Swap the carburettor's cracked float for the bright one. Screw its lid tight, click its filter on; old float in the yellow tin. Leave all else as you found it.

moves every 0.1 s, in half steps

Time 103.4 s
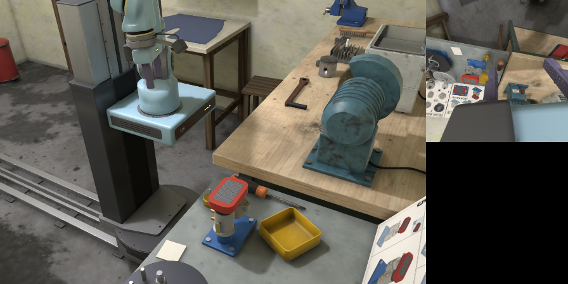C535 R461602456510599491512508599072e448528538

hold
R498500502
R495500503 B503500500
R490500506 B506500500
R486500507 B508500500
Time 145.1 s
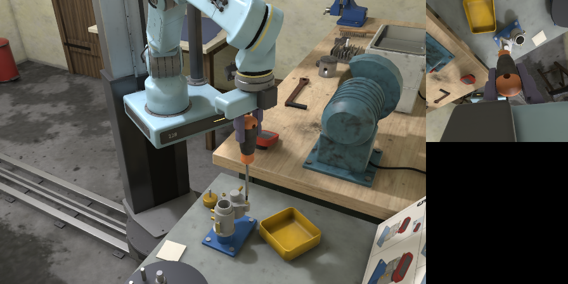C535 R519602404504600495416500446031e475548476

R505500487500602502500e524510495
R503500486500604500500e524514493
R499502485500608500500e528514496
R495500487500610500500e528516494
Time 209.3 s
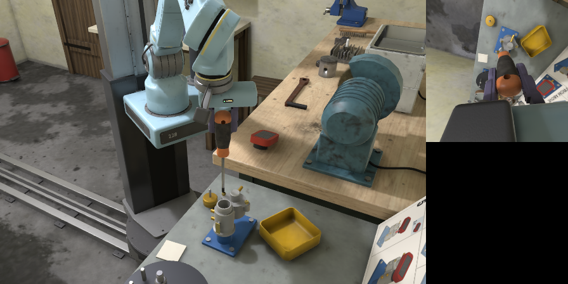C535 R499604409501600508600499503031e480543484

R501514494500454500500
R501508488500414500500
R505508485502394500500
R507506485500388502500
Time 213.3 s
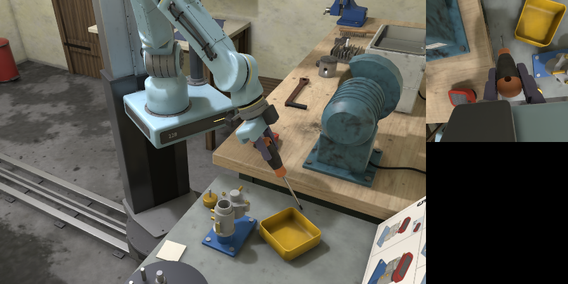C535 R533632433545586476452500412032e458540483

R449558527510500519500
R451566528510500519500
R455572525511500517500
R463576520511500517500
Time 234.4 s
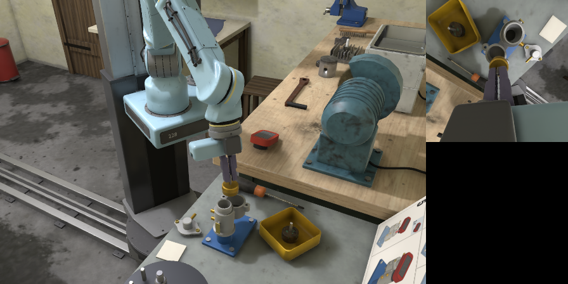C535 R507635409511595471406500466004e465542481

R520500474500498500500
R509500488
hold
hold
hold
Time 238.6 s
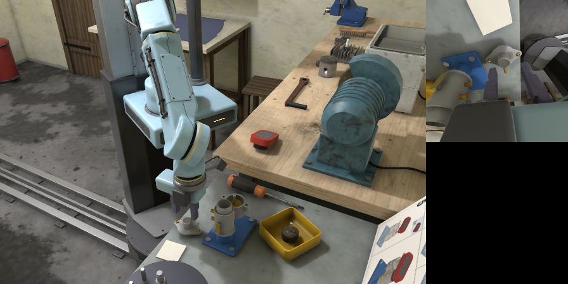C535 R486657403501600500413500549038e464558466

R497538497
R496524501
R497510503
hold
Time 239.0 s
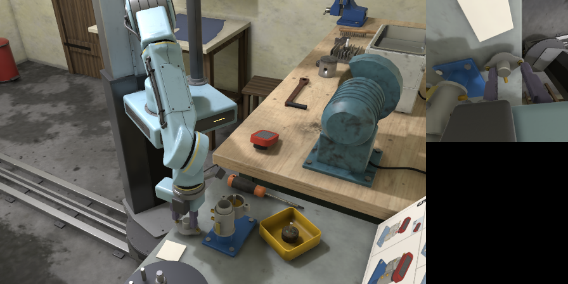C535 R485661403501600500413501549038e464561464

R500502500
R500502500500500500462
R500500500
hold
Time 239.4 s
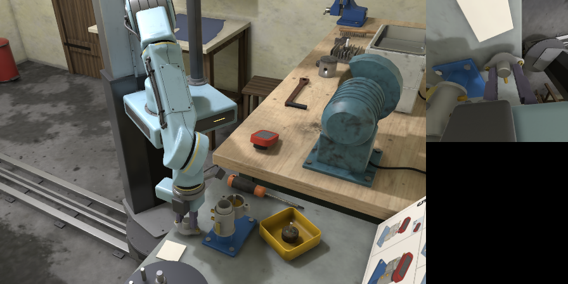C535 R485662403501600500413501550025e464561464

hold
hold
hold
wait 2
R500482500
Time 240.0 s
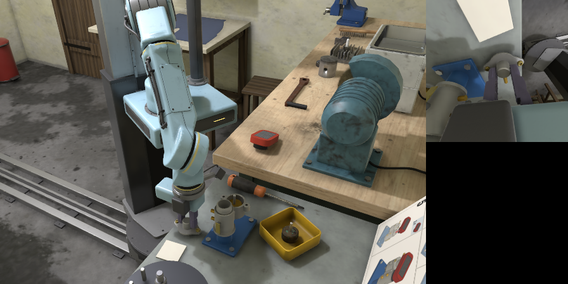C535 R485662403501600500413501549021e464561464

R500460500
R500430500
R500408500
R506394499e494458536
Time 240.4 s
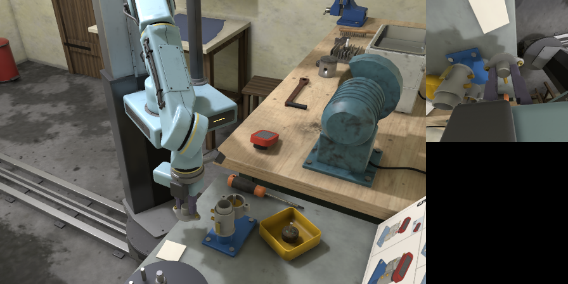C535 R485648403501600500413501550021e464554469

R516394502
R544414504
R575436505
R593468507500498500500
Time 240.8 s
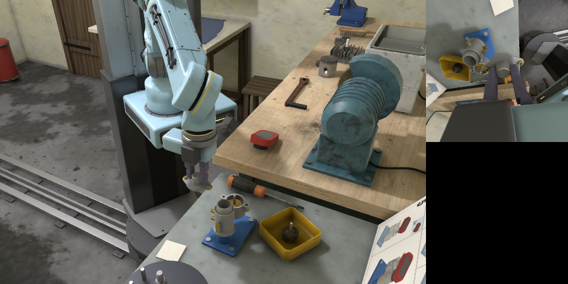C535 R494628404501600500413501549021e468548475

R593496507
R571526504
R547544502
R524540501
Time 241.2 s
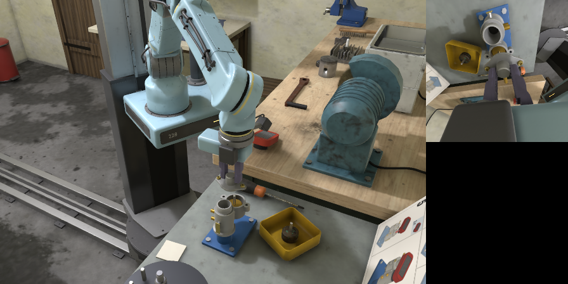C535 R510632405500600500413500549021e477552473

R512526503
R504512501
hold
hold
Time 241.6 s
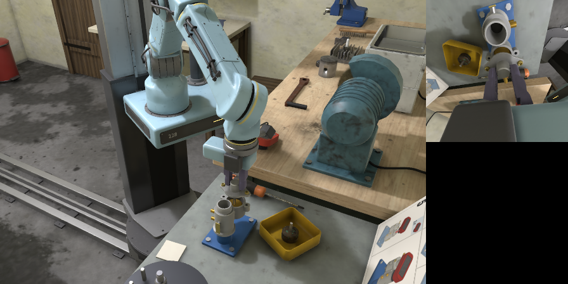C535 R512636405501600500413501549021e478553472

hold
R500510500
R500520500
R500528500
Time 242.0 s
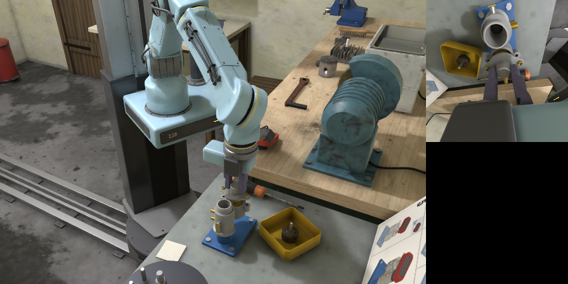C535 R512639405501600500413501549021e478554471

R500526500
R500518502
R500510502
R500504500
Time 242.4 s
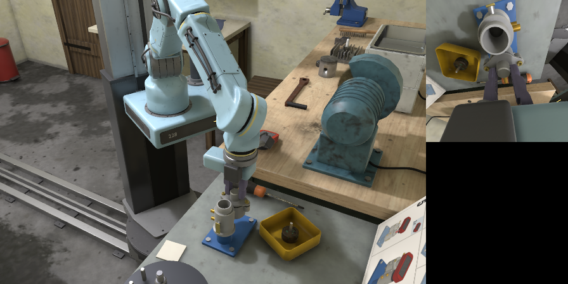C535 R512643405501600500413501549021e478556470

hold
hold
R500504500
R500508500
hold
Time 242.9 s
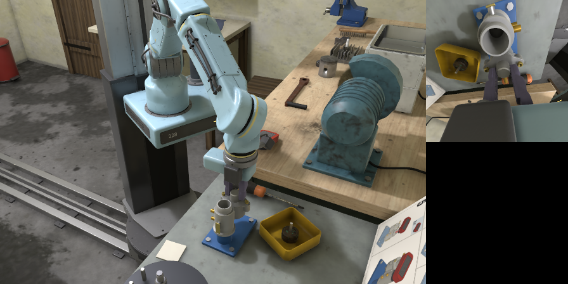C535 R512643405501600500413501549021e478556470

hold
R500504500500500500513
hold
hold
hold
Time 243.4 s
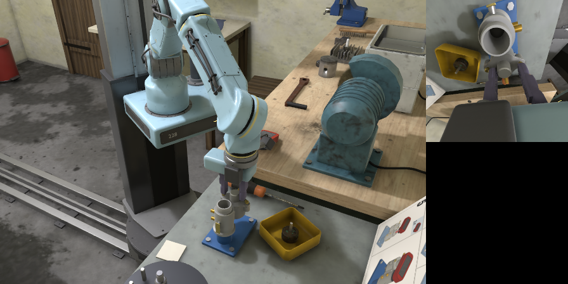C535 R512643405501600500413501549034e479556470

R500502500
R502502498
hold
R502502498
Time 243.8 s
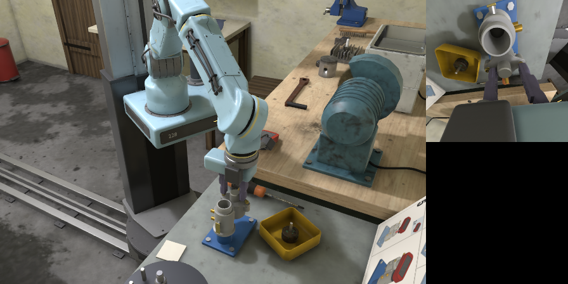C535 R512643405500600500413500549034e479556470

hold
hold
R502498500
R502482500
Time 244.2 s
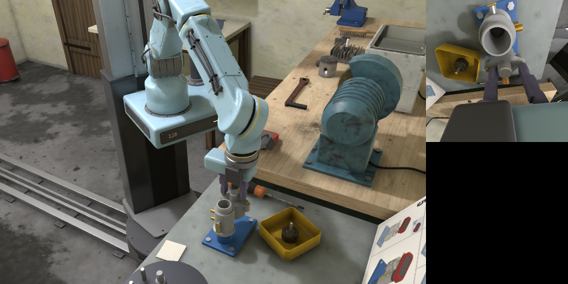C535 R512643405500600500413500549034e479556470

R501464504498496500500e487482511
R499452522493476496500
R496454546487452495522
R497472569481430494500
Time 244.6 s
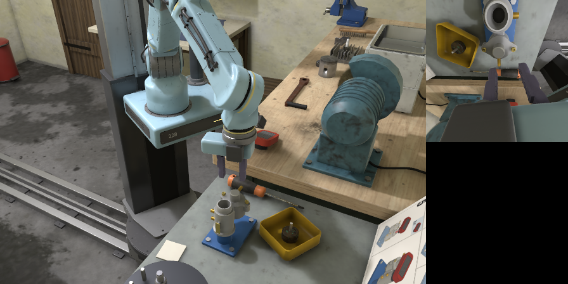C535 R512634412504600493403506525038e474548476

R495494583477414495500
R495506593476404499500
R495508602477398501500
R497518604483398502500
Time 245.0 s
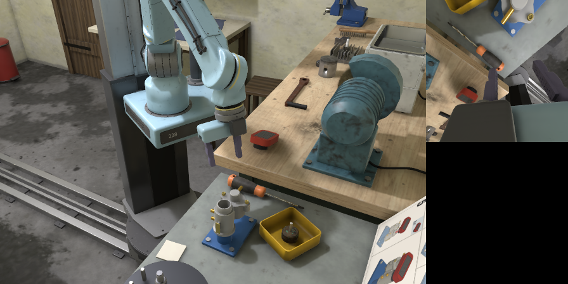C535 R511635433515597483412505452056e464536489

R494528599489404502500
R496540581493424503500e461500499
R497550559496448501500e481510483
R498546536498470500500
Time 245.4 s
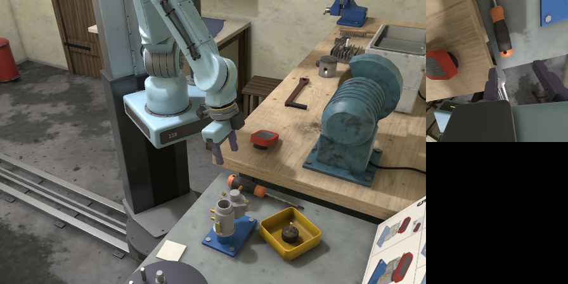C535 R510644449522597487447501415056e456534490

R499530520500484500500
R500514508
hold
R498500500500500500500
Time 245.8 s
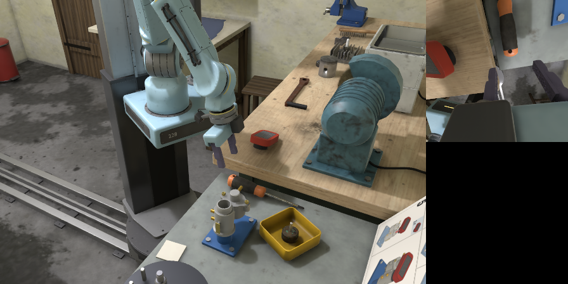C535 R510647450522597488451500413056e457535488

hold
R500502498500500500494
R508508492
R517520481
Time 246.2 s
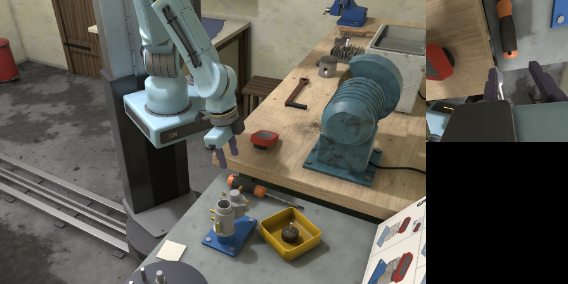C535 R511648449522597488451500413050e457536487

R524540475
R529558474500498500500
R525562481
R515556487
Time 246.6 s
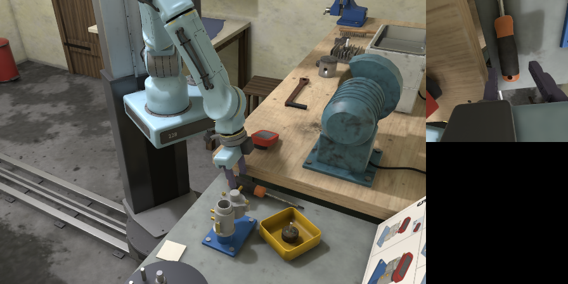C535 R516659444522597489452501412050e465544478

R506540491
R502524492
R499510494
hold
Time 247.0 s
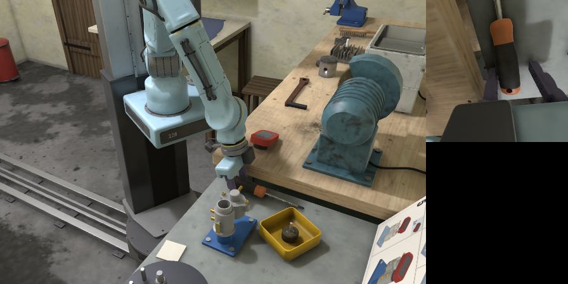C535 R517665443522597488452501412050e469548475

hold
R500500500500500500460
R500500500500500500460
R500500500500500500460
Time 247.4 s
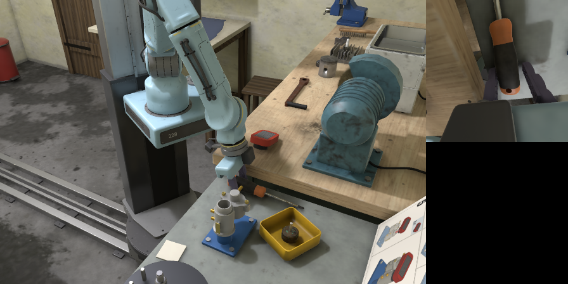C535 R517665443522597488452501412034e469548475

R500500500500500500460
hold
hold
hold
hold
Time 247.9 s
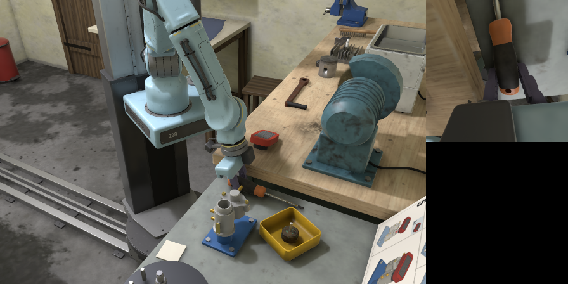C535 R517665443522597488452501412033e469548475

R502478500
R502452500504502501500
R505424497514510501500
R510404494529518498500
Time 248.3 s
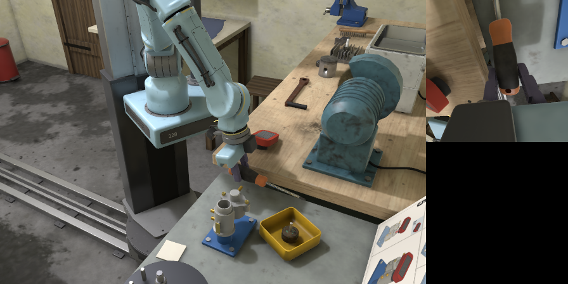C535 R518653442521598494447506415032e463544478

R514406491541524499500
R518418492549528501500
R523428491552532504500
R521430488554534506500
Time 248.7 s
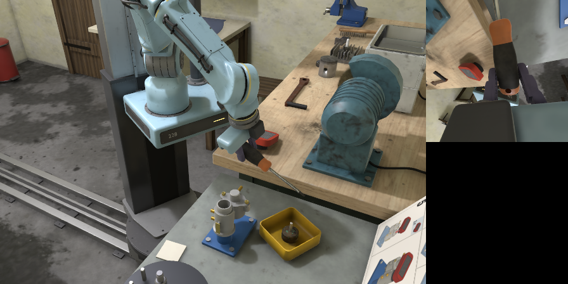C535 R521635440521595525430532437032e457546476

R523428487554534508500
R524432483557536509500
R527434480561542512500
R529438472563546512500
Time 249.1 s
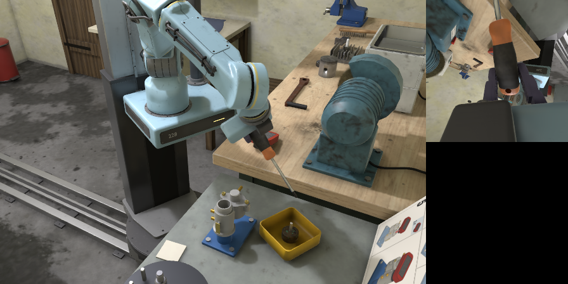C535 R527619436526578556413545478032e463554468

R535444465571550514500
R537454453578556516500
R540476441579560512500
R539500437576558507500
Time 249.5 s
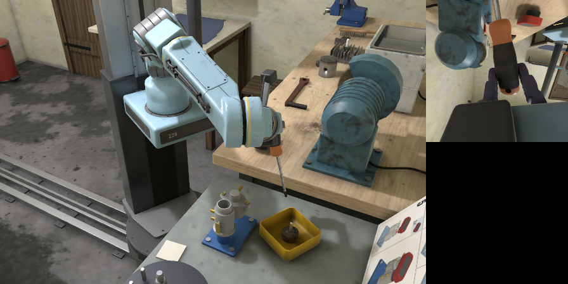C535 R535611425549543576413530539032e469572457

R533526436575552503500
R528548439570546499500
R519560453556536496500
R512560474538522496500
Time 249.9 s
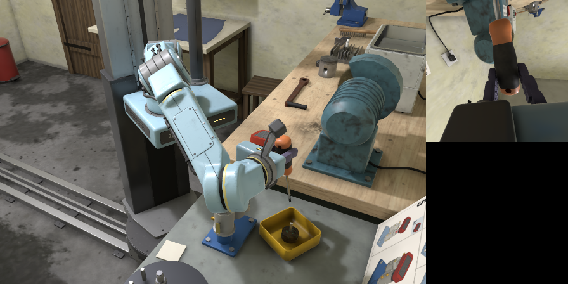C535 R540619415570511571428506569032e471592449

R504546491521512499500
R500530498508504500500
R500514500
hold
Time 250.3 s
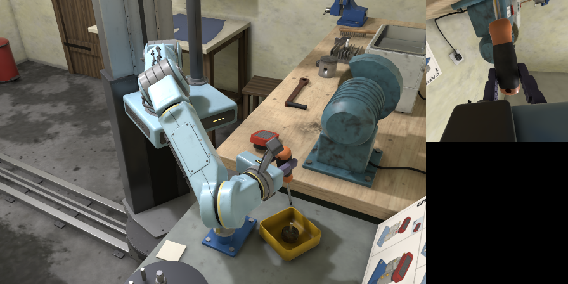C535 R541625413573503568432500573032e470597448

hold
hold
R495512495491500512500
R486514489481500522500
R483516486473500527500
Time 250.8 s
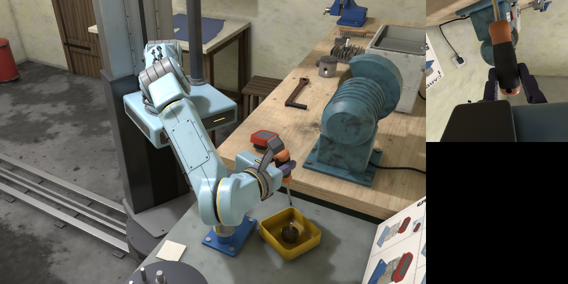C535 R539626412573512568432499573033e471595448

R485516484473500527500
R485516484475500527500
R485514484476500525500
R485514486476500525500
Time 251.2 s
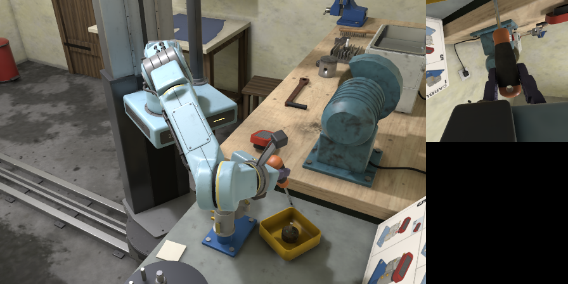C535 R536629409568537563432500573032e472590450

R485516484476500525500
R485516484475500527500
R485516484475500527500
R485518486473500527500
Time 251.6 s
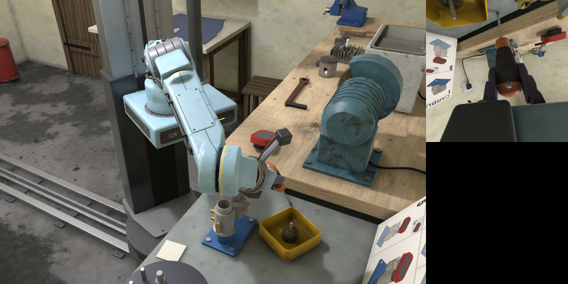C535 R532632406559559555432500573032e475585452

R485518486475500527500e509470514
R485520484475500529500
R489518487475500527500
R494512492484500517500
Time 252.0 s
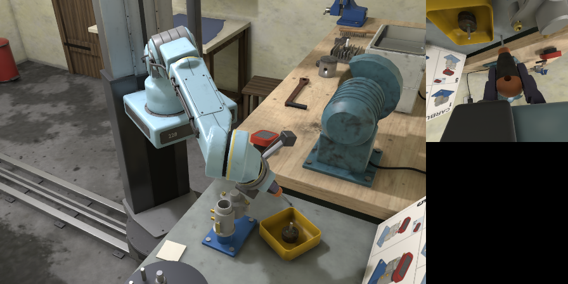C535 R529635403549575545432500573032e477579455

hold
hold
hold
R502482500494494501500
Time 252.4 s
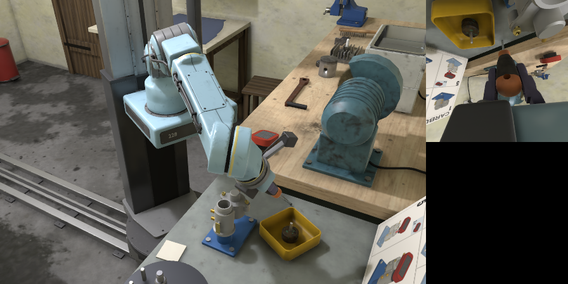C535 R529636402545579542432500573031e478579455

R500456498488486497500
R500420500479472491500
R496400501470456487500
R489394502458436484500
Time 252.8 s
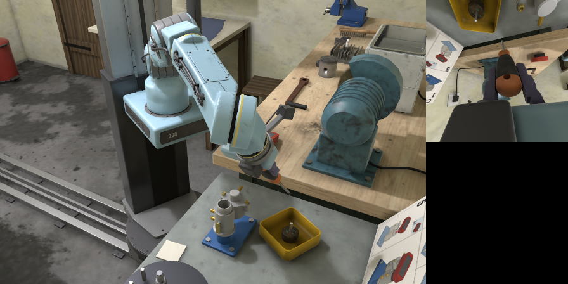C535 R528623402542582539421512561031e478572458

R485406503450420485500
R481426502449414488500
R481442504453412491500
R481452502455406492500
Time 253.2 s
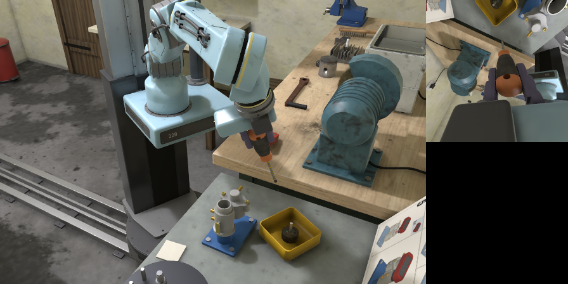C535 R525605403530591528405532497031e478564463

R481462502458406495500
R481470502464406496500
R481476504468402495500
R481486504474400496500
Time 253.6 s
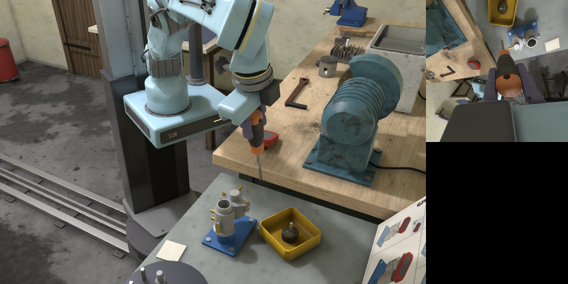C535 R520596403517597516444523421031e476558467

R483492504476400497500
R483500502478396497500
R483502502482396496500e476490505
R485506505486396497500
